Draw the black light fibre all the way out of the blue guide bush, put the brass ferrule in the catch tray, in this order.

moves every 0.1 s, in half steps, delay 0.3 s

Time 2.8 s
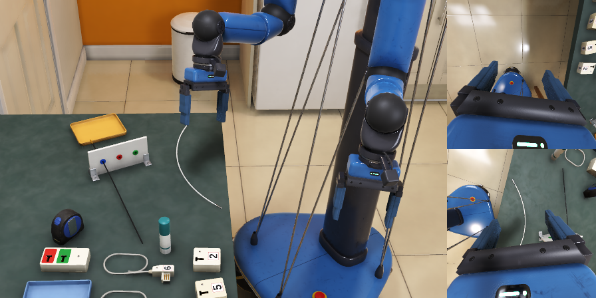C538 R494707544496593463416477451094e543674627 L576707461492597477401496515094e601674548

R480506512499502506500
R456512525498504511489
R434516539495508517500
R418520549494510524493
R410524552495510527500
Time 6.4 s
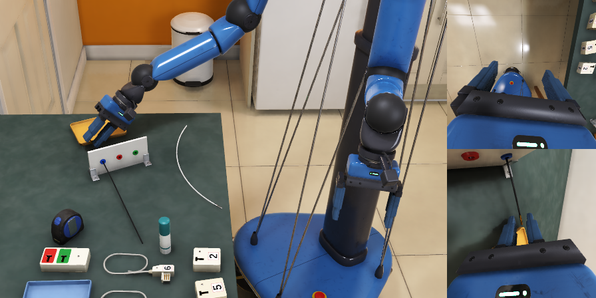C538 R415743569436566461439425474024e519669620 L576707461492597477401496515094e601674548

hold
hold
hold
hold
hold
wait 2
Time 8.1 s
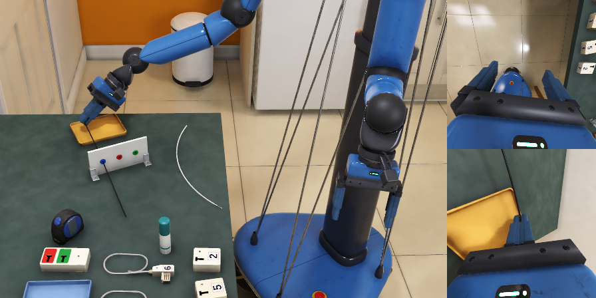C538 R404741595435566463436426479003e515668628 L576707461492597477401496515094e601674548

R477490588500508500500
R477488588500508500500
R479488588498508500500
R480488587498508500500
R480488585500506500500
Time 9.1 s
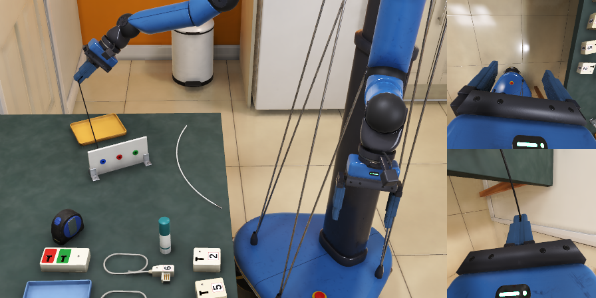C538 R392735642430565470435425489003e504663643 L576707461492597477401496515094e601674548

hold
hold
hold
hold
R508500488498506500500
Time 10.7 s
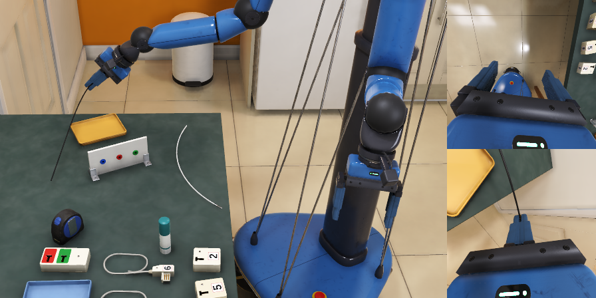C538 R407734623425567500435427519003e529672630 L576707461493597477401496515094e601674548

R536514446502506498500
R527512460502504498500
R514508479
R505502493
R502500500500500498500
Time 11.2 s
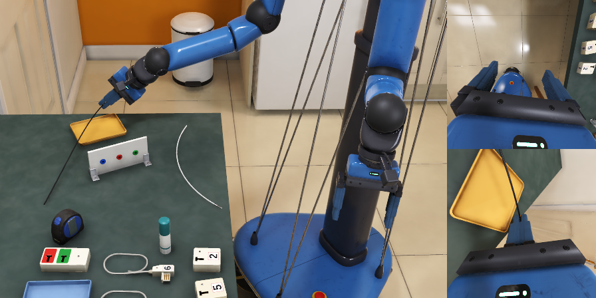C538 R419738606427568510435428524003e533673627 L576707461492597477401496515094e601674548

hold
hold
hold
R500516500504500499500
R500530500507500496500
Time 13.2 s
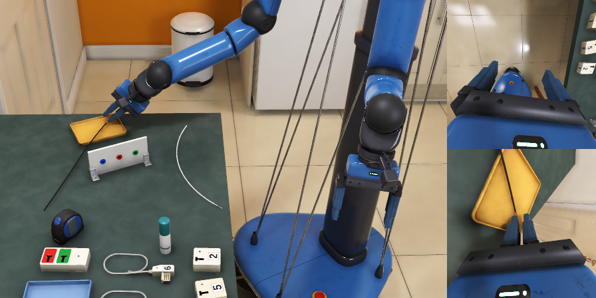C538 R424742604431570515432429520012e533673626 L576708461493597477401496515094e601674548

R553424490500500500533
R545438489
R533454491
R516476497
hold
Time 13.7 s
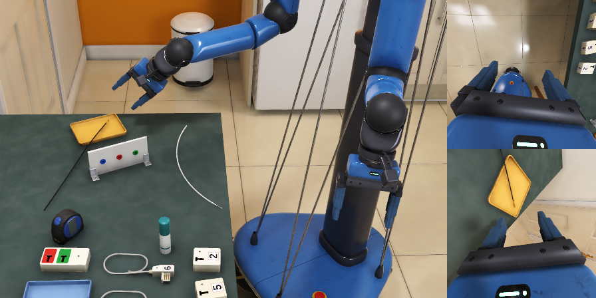C538 R438723600431571515432429520070e547674633 L576707461492597477401496515094e601674548

R500500500
hold
hold
hold
hold
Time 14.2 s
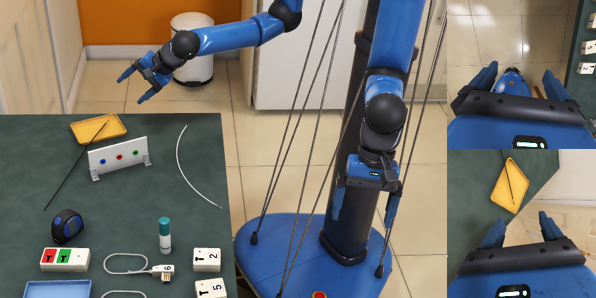C538 R440720600431571515432429520070e549674633 L576707461492597477401496515094e601674548

hold
hold
hold
hold
hold
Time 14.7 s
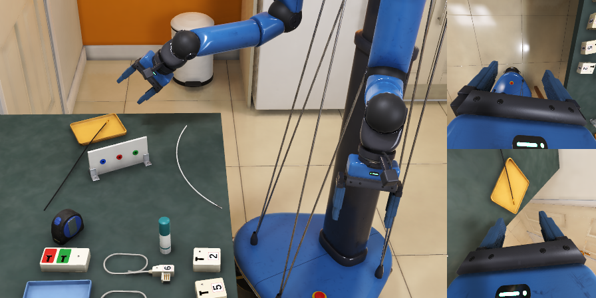C538 R440720600431571515432429520070e549674633 L576707461492597477401496515094e601674548

hold
hold
hold
hold
hold
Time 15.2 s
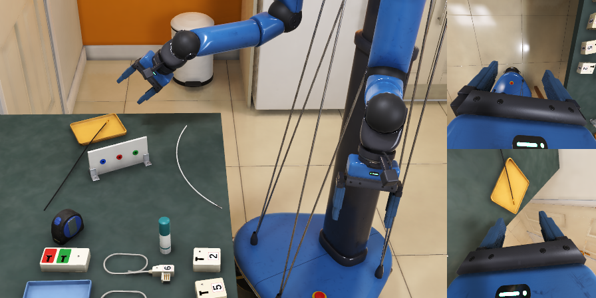C538 R440720600431571515432429520070e549674633 L576707461492597477401496515094e601674548

done
